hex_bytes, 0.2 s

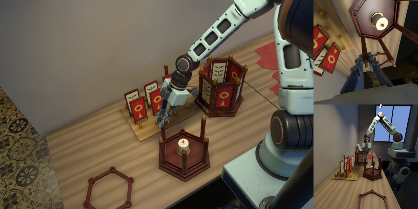R -58 784 602, -41 89 -19, 44 1 -90, 18. Base. Camera 984, -7 75 66, 100 10 0

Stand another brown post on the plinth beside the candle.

817800829800800800F09800800800
